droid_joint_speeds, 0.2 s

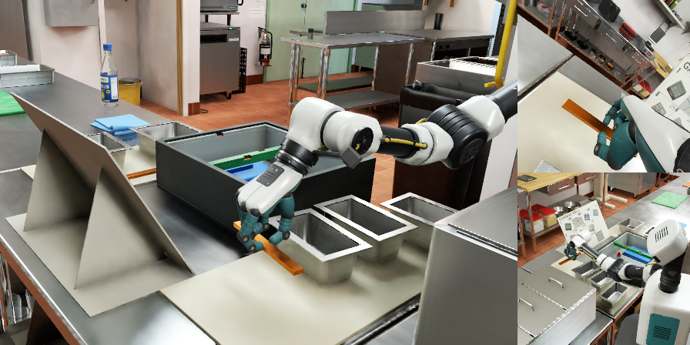R joints 49 33 52 19 -67 5, 599 -572 986, 0 0 -100, 90 -43 0, 6, tips 18 32 107, 18 60 108, 6 45 63, -10 42 56, -22 42 51. Torso joints 398. Base. Camera 1256 -230 1395, -82 -45 -35, -49 87 4

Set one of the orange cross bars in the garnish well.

[0.06, 0.04, 0.12, 0.01, -0.17, 0.01, 1.00, 0.000, 0.000, 0.000, 0.000, 0.000, 0.000, 0.000, 0.000, 0.000, 0.000, 0.000, 0.000, 0.000, 0.000, 0.000, 0.000, 0.000, 0.000, 0.00]
